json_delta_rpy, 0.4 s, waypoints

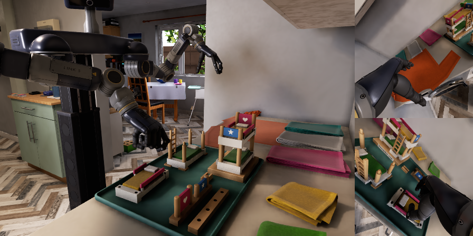R 459 -160 101, 0 0 -100, 98 21 0, 25, tips 16 19 107, 16 74 108, 6 44 74, -10 40 66, -21 39 60. L 350 454 311, 0 0 -100, -100 0 0, 96, tips 15 12 123, 21 -106 124, 4 -106 125, -13 -107 122, -28 -104 102. Base. Camera 888 -669 374, -53 81 -25, 84 54 -1

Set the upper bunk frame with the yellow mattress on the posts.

{"right": {"position": {"x": 3.1, "y": -24.3, "z": -24.3}, "rotation": {"roll": -0.4, "pitch": -0.2, "yaw": -8.2}, "grip": 0.27, "index": {"index_x": -0.1, "index_y": -0.4, "index_z": 0.0}, "middle": {"middle_x": 0.0, "middle_y": 0.0, "middle_z": 0.1}, "little": {"little_x": 0.2, "little_y": 0.0, "little_z": 0.1}}, "left": {"position": {"x": -0.3, "y": -0.1, "z": -0.1}, "rotation": {"roll": 0.0, "pitch": -0.1, "yaw": 0.0}}, "base": {"forward": 0.1, "left": -0.6, "turn_left": -0.1}}
